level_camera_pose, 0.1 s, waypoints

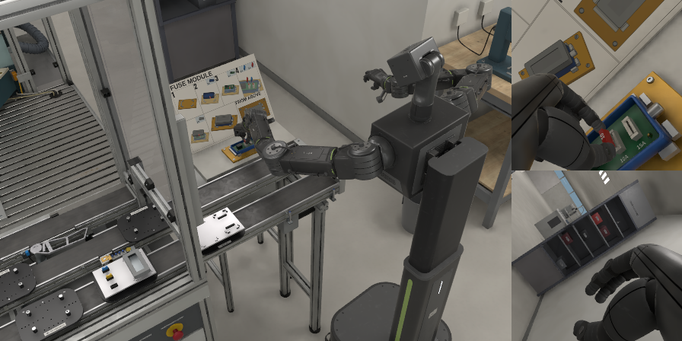R 407 1231 1885, -12 78 62, -52 -58 63, 26, tips 13 20 104, 20 58 105, 5 59 105, -8 33 55, -18 33 50. L -121 1372 1722, -7 100 -2, 54 2 -84, 5, tips 12 -27 104, 13 -53 105, 5 -38 53, -9 -36 47, -18 -35 43. Base. Camera 1420, -4 67 74, 100 6 0
R602808721488578562448442563026t500500500i500500500m500500500r500500500l500500500 L470843680493600498554502416005t500500500i500500500m500500500r500500500l500500500 B500500500

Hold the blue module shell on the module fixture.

Rl500500499 L470845680490600501554506416000t505466481i507535479m500501501r500500499l501501500
